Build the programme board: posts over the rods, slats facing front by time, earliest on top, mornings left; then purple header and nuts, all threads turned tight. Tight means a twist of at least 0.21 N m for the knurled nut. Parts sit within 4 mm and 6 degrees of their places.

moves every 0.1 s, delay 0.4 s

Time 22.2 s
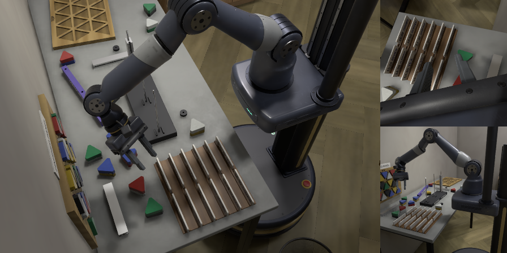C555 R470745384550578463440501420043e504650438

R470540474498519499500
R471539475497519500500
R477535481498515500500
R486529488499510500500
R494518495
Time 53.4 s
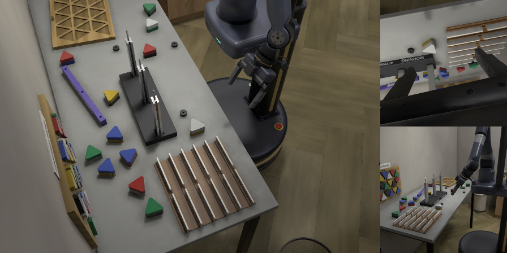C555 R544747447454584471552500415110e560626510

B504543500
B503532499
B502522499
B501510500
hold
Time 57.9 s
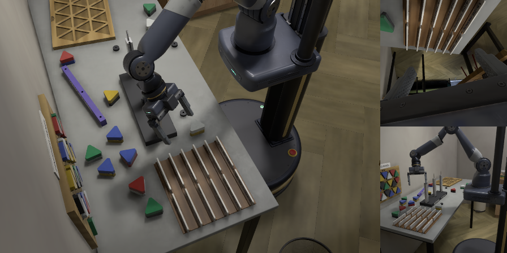C555 R492735408544586474551500586110e518635473

R467522502500482501500
R473519502500484501500
R480513502499488501500
R488507501499493501500
hold
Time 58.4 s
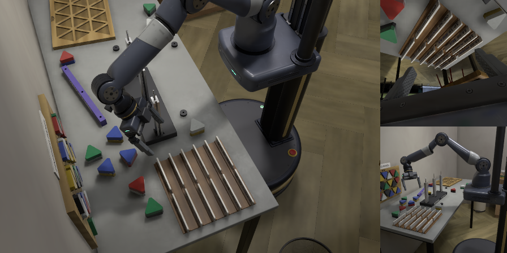C555 R474748409550586491518500598110e502656464

hold
hold
hold
hold
R501499502
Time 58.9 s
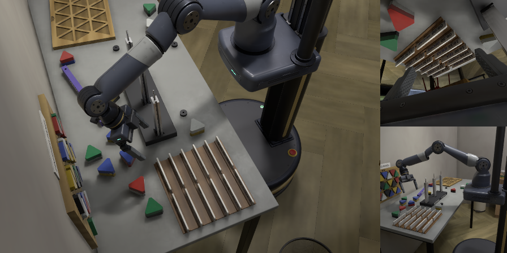C555 R466753409550587498503500600110e496670461

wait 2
R506501498500503501496
R513504494500507503486
R521507490501511505500
R525509487501514506486
R527510485501515507500
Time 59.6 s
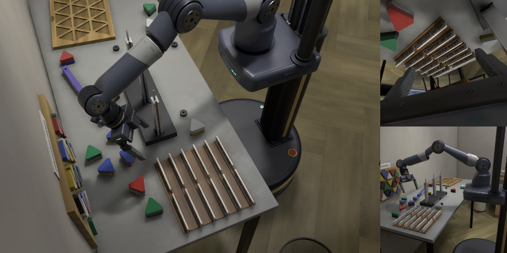C555 R466753409550587498503500600110e496670461

R528510485502516507490
R529510485503516507500
R528510486503516507489
R529510486503516507500
R528510486503516507490
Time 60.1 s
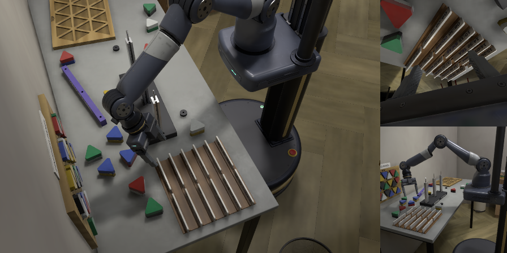C555 R478758402539591489527500596083e504660459

R528511486504516507500
R528510487504516506490
R529510487504515506500
R528510487505515505490
R528510487505516505500
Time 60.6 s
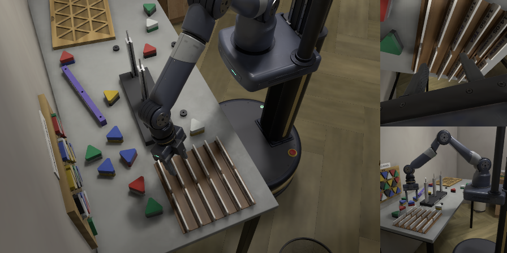C555 R493765393523596485554500584058e516653455

R528510488505516505490
R530511488506516505500
R528511487506516504491
R527510488506515503500
R524509490505513503500
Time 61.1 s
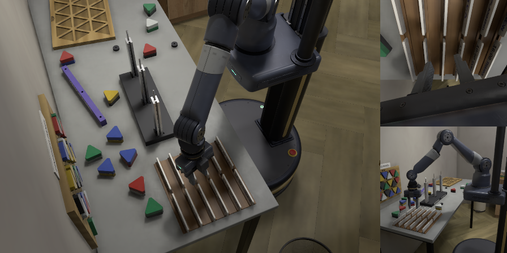C555 R509771385509599489577500564035e528654447

R517511494504509502500
R510513498502506501500
R503509500
R501503500500500500497
R500499500500500500497
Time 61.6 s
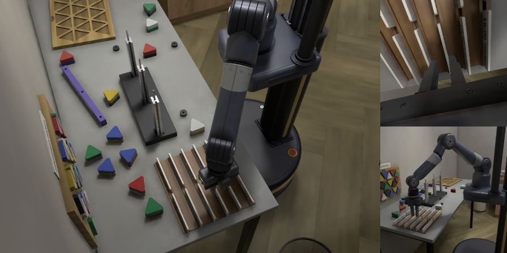C555 R523777378500600499591500542022e539660439

hold
hold
hold
R500508500
R500516498499499500500
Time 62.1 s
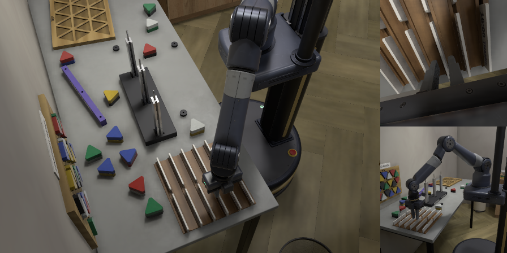C555 R524780378500600500592500538019e540663437

R500520499
R500516500
R500509501
hold
hold
R500500501500500500481
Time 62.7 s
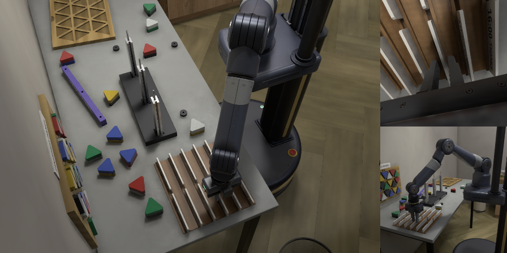C555 R524787377500600500592500539019e540667435

hold
hold
hold
hold
hold
hold
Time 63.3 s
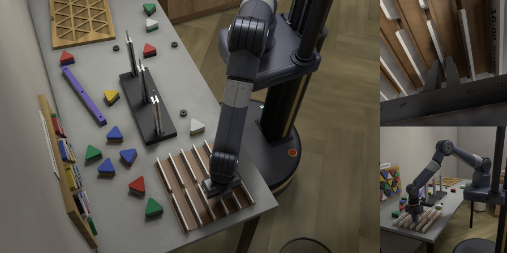C555 R524789377500600500592500539006e539669434

hold
R501487501
R501474502500501500500
R500461505500503500500
R500454511500506500500
R500457518500512500500
R500465525501516500500
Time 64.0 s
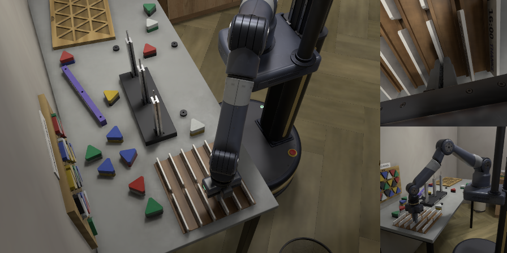C555 R524785377500600499592500539004e540668435

R499469528501518500500
R499468529500519500500
R499469529500520500500
R499470529501519500500
R499472529501519500500
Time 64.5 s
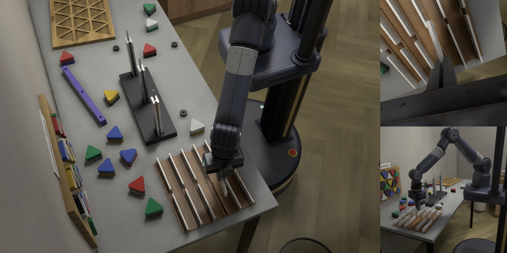C555 R524764385500600500598500520004e541650445

R498474529501519500500
R497476529500519500500
R496478527500519500500
R495480527500519500500
R494483527501519500500
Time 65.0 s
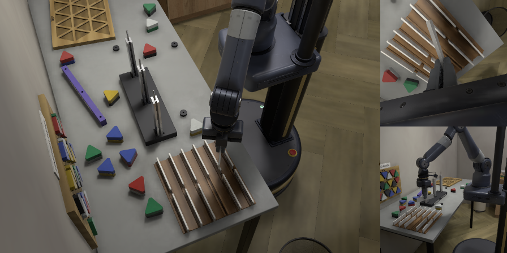C555 R524748401499600500599500483004e543635459

R494485527501519500500
R493486527500519500500
R492489526500519500500
R492491527500519500500
R491492526500519500500
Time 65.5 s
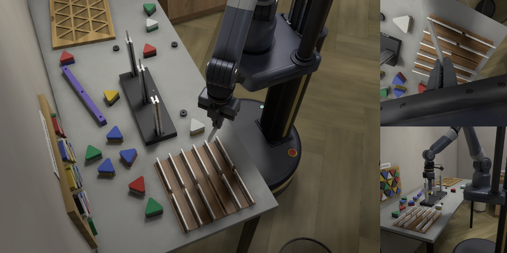C555 R521738415499600500586500449004e545625474

R490491525500519500500
R489492523501519499500
R489493521501519500500
R487494520500519500500
R486494519500519500500
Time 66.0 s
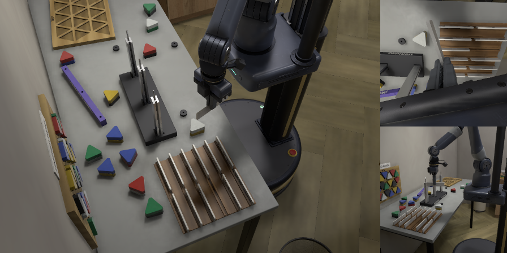C555 R517732429500600499562500422004e546619486

R485494517500519500500
R485495515500518500500
R484495514501519500500
R483495512501519500500
R482496510500519501500
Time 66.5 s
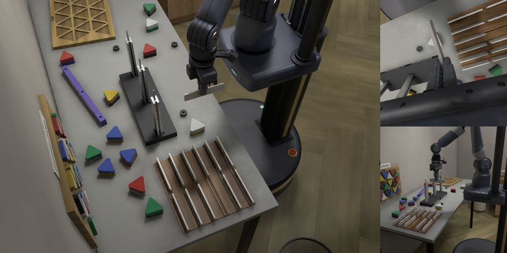C555 R510729440500600500531500405004e546616493

R481497509500519501500
R480497508500518500500
R480497508500518500500
R480497507500519500500
R480497507500519500500
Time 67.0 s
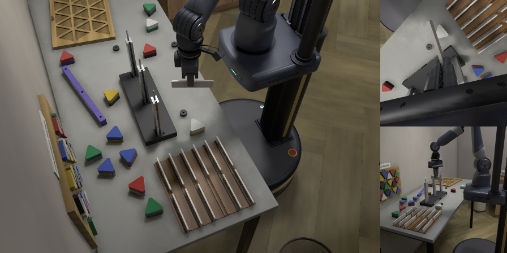C555 R501727446500600500495500400004e544616497

R479497507500519500500
R480497507500519500500
R480497507500519501500
R480497507501519501500
R480497507501519500500
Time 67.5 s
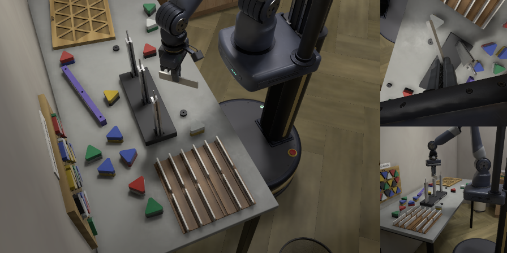C555 R490725450501600500460500408004e540617497

R480497507500519500500
R480497508500519500500
R480497508500519500500
R480497507500519500500
R481497507500518501500
